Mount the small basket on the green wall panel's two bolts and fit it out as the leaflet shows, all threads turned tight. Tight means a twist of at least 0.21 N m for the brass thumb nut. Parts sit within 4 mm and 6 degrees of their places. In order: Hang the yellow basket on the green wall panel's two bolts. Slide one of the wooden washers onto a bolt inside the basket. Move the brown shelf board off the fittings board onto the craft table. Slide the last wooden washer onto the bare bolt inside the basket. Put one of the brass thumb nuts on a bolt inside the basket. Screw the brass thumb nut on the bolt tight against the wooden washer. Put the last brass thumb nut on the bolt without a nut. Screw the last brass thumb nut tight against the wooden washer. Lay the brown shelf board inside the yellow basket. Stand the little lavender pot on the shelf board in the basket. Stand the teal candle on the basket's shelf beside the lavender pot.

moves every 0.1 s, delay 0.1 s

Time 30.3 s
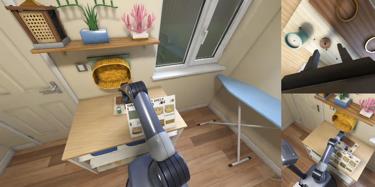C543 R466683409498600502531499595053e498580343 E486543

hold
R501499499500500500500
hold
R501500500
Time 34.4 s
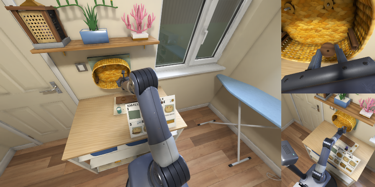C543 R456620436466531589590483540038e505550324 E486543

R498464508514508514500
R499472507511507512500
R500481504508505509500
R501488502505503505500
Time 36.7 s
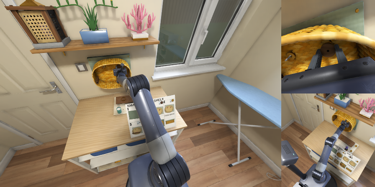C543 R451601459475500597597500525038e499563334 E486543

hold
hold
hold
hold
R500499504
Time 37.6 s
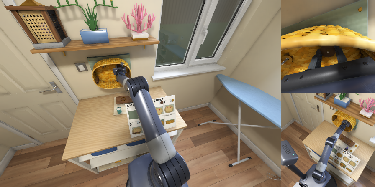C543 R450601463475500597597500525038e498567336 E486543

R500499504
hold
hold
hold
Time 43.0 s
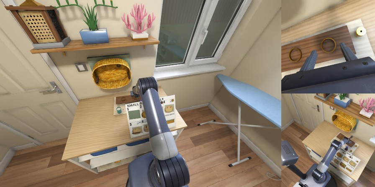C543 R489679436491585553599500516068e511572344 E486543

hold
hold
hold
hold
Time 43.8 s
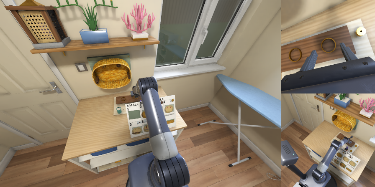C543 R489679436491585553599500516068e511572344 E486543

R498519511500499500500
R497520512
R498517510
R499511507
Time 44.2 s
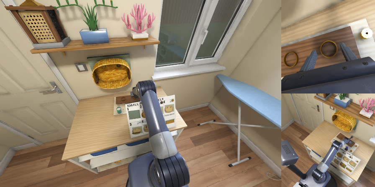C543 R489685440491585552599500517068e510581348 E486543

R500504503
hold
hold
R501499500
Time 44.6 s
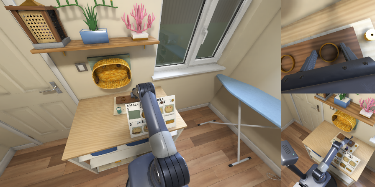C543 R488690442491585552599500517068e510585349 E486543

hold
hold
hold
hold
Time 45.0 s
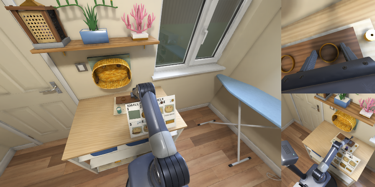C543 R488690443491585552599500517068e510585349 E486543

hold
hold
hold
hold
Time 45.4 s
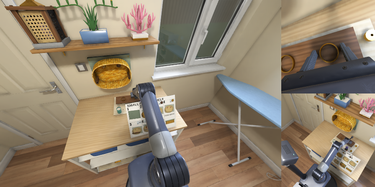C543 R488690443490585552599500517068e510585349 E486543

hold
hold
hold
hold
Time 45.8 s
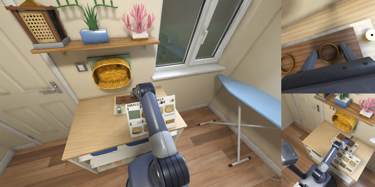C543 R488690443490585552599500517068e510585349 E486543

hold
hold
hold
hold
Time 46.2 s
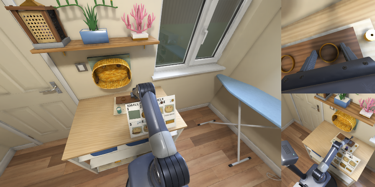C543 R488690443490585552599500517068e510585349 E486543

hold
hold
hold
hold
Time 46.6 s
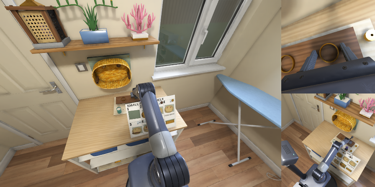C543 R488690443490585552599500517068e510585349 E486543

R500499499500500500460
R500499499500500500460
R500499499500499500460
R501499500500500500460
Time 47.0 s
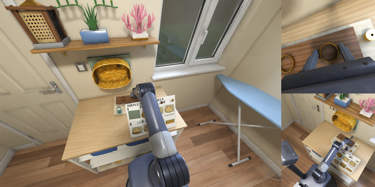C543 R488690443491585552599500517056e510585349 E486543

R501499500500500500490
R501499499500500500490
R501497499500500500490
R500491499
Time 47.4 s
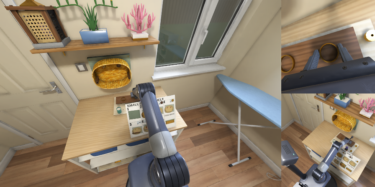C543 R488690443490585552598500518054e510585349 E486543

R496483498
R487478495
R476479491500499501500
R465486487499498500500
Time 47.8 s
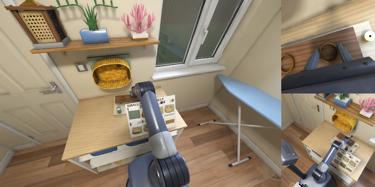C543 R485684442491585552598500517054e509581347 E486543

R459493484499498500500
R455496483500498500500
R456496483500498500500
R456496484500497500500
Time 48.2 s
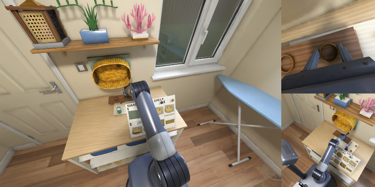C543 R468680436490585551598499520054e500579343 E486543

R456495483500497500500
R457495483500498500500
R457496483501498500500
R457496483
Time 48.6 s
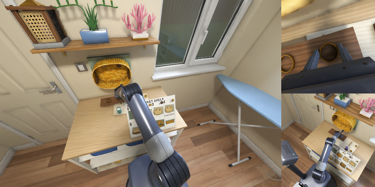C543 R451679430490585551597498524054e490580339 E486543

R458496481501499500500
R458496480
R458497479
R459498477
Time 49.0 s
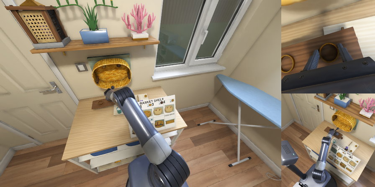C543 R432678423490585552597496525054e480583334 E486543

R462499475500501502500
R463500473500503503500
R465503471500503503500
R469508471500504503500
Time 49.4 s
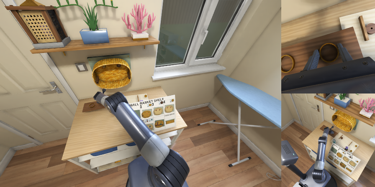C543 R414678413490585552597497524054e471587328 E486543

R477514476499504503500
R486522484
R494524492500501501500
R499524496
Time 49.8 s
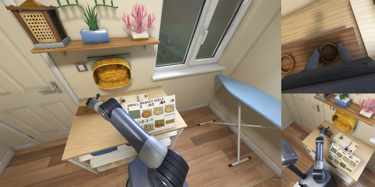C543 R402683402490585553598500518054e464594323 E486543

R501520499
R501513500
R501507499
hold
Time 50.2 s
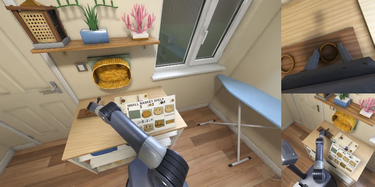C543 R401694401491584553599500517054e463601324 E486543

R501500499
hold
hold
hold
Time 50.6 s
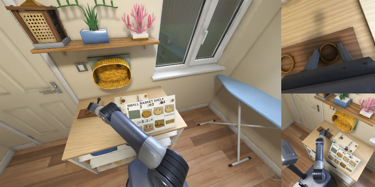C543 R401695401490584553598500517054e463601324 E486543

hold
hold
R501500500500500500514
hold
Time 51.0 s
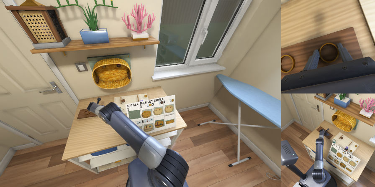C543 R401695401490584553598500517054e463601324 E486543

hold
hold
R502500499
R503495496
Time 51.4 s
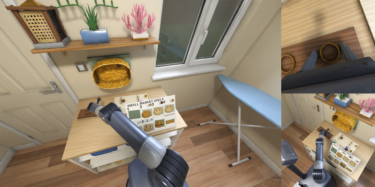C543 R401695401491584553598500517068e462602324 E486543

R504488491
R503480488
R503477486
R503481488499500500500
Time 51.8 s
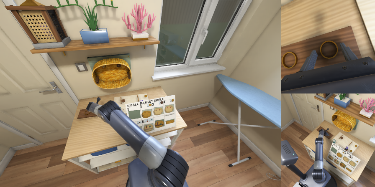C543 R401691398490584553598500517068e463595322 E486543

R503486491
R502493496
R501497498
hold
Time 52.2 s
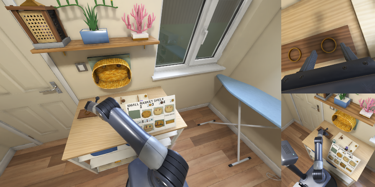C543 R402685394490585552598500517068e464588320 E486543

hold
hold
hold
hold
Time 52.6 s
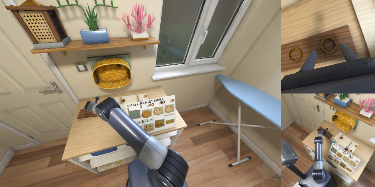C543 R402685394491585552598500517068e464588320 E486543

hold
hold
hold
hold
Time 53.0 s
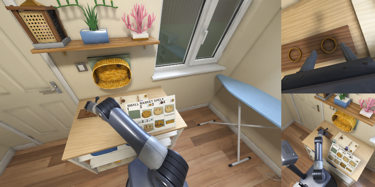C543 R402685394491585552598500517068e464588320 E486543

R508499506500500500460
R516499513499499499460
R526499521499497499460
R534499528499496500460
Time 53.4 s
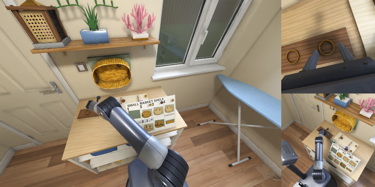C543 R405685397491585551598500518054e465588322 E486543

R541499533498496500500
R544499535498496499500
R546499537499496499500
R546498536500496500500
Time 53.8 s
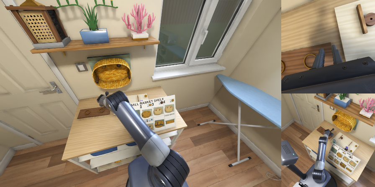C543 R422685411489587549597499524018e475585331 E486543

R547498536500496500500
R546499534500496500500
R542499531500497500500
R536499526501498500500
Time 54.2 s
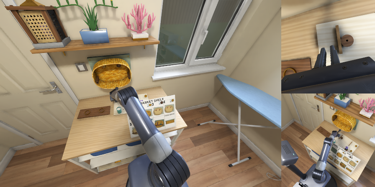C543 R441685426486587547595499530014e487585340 E486543

R528499519501498500500
R518499512
R509499506
hold
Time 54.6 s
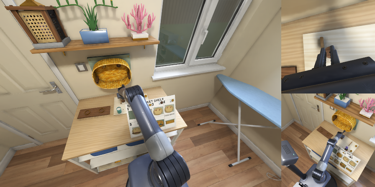C543 R453685435484587547594499533014e494587344 E486543

hold
hold
hold
hold
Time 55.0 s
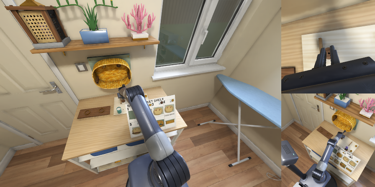C543 R454685436484587547595499533014e494587344 E486543

hold
hold
R500506503
R499513507500499500500
